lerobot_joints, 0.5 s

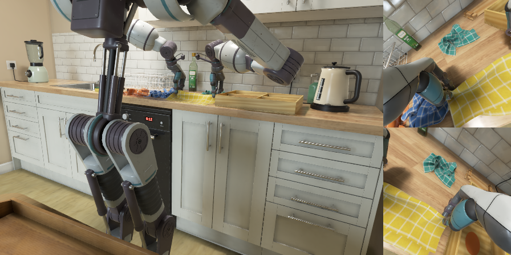R joints 63 35 -63 108 39 -90 61, 648 -68 958, -21 -1 -98, 98 -1 -21, 0, tips 22 49 153, 31 65 154, 5 60 154. L joints 109 46 -121 110 57 -56 78, 651 181 957, -19 1 -98, -98 0 19, 0, tips 22 -44 152, 37 -59 154, 7 -57 153. Torso joints 552. Base. Camera -654 -606 1128, 86 45 -25, 47 -88 3
{"right_j1.pos": 63.0, "right_j2.pos": 34.9, "right_j3.pos": -62.7, "right_j4.pos": 108.1, "right_j5.pos": 39.2, "right_j6.pos": -90.4, "right_j7.pos": 60.7, "right_grip.pos": 0, "right_thumb_x.pos": 21.8, "right_thumb_y.pos": 48.5, "right_thumb_z.pos": 152.6, "right_index_x.pos": 30.7, "right_index_y.pos": 64.7, "right_index_z.pos": 154.0, "right_middle_x.pos": 5.3, "right_middle_y.pos": 59.5, "right_middle_z.pos": 154.1, "left_j1.pos": 108.5, "left_j2.pos": 46.4, "left_j3.pos": -121.5, "left_j4.pos": 110.3, "left_j5.pos": 57.1, "left_j6.pos": -55.7, "left_j7.pos": 77.9, "left_grip.pos": 0, "left_thumb_x.pos": 22.5, "left_thumb_y.pos": -44.2, "left_thumb_z.pos": 152.0, "left_index_x.pos": 37.0, "left_index_y.pos": -58.9, "left_index_z.pos": 153.6, "left_middle_x.pos": 6.7, "left_middle_y.pos": -57.1, "left_middle_z.pos": 152.7, "t1.pos": 551.6, "forward.pos": 0.0, "left.pos": 0.0, "turn_left.pos": 0.0}

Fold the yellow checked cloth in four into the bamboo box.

{"right_j1.pos": 65.7, "right_j2.pos": 30.8, "right_j3.pos": -61.8, "right_j4.pos": 96.1, "right_j5.pos": 44.3, "right_j6.pos": -89.0, "right_j7.pos": 54.1, "right_grip.pos": 0, "right_thumb_x.pos": 24.6, "right_thumb_y.pos": 74.6, "right_thumb_z.pos": 141.4, "right_index_x.pos": 29.0, "right_index_y.pos": 47.9, "right_index_z.pos": 146.2, "right_middle_x.pos": 6.6, "right_middle_y.pos": 51.4, "right_middle_z.pos": 149.8, "left_j1.pos": 107.3, "left_j2.pos": 41.3, "left_j3.pos": -120.3, "left_j4.pos": 98.0, "left_j5.pos": 70.2, "left_j6.pos": -53.9, "left_j7.pos": 65.9, "left_grip.pos": 0, "left_thumb_x.pos": 24.7, "left_thumb_y.pos": -68.8, "left_thumb_z.pos": 142.3, "left_index_x.pos": 29.0, "left_index_y.pos": -45.1, "left_index_z.pos": 146.9, "left_middle_x.pos": 6.8, "left_middle_y.pos": -50.6, "left_middle_z.pos": 149.3, "t1.pos": 552.3, "forward.pos": 0.0, "left.pos": 0.1, "turn_left.pos": 0.0}
